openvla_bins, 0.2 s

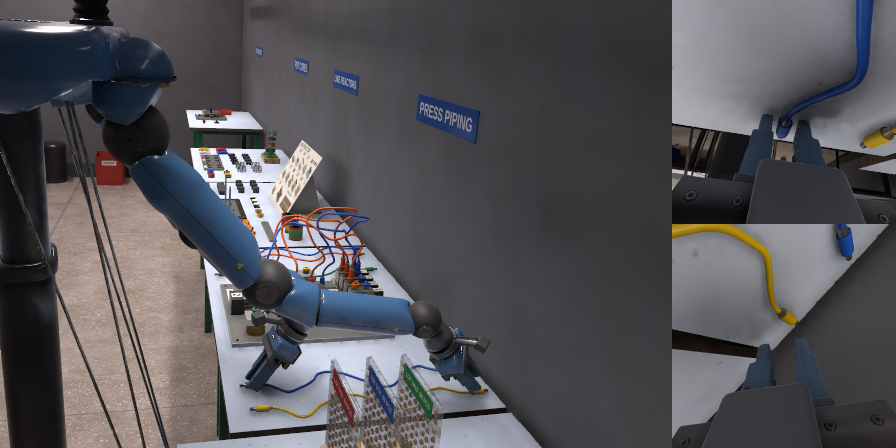R 299 338 1380, 56 66 50, 21 -70 68, 24. L -179 342 1387, -59 80 10, 24 30 -92, 24. Base. Camera 1559, 7 -95 -29

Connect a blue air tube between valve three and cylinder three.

128 128 128 128 128 128 65 128 128 128 128 128 128 0 128 128 128
